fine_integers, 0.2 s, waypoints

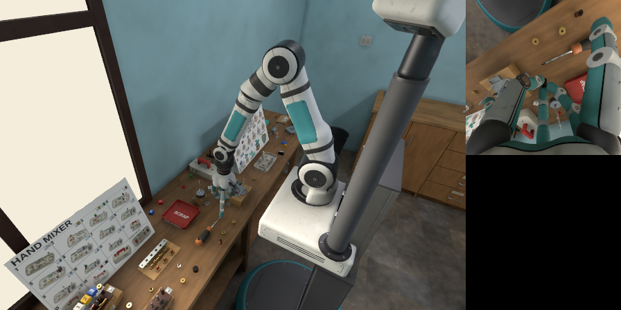R 409 35 141, 0 1 -100, 99 16 1, 9, tips 0 -10 147, 101 -33 138, 8 11 147, -8 10 147, -103 -34 138. Base. Camera -12 688 958, 40 -69 -60, -86 -51 2
40891,3478,14121,-20337,-23882,-181,876,0,-1047,14702,10130,-3316,13838,825,1082,14686,-782,1045,14700,-10277,-3374,13774,0,0,0

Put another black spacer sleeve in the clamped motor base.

40883,-2353,14121,-19697,-24514,-9,0,0,-677,14506,10205,-3308,13757,629,847,14551,-561,837,14569,-10662,-3504,13436,10,-39,-2
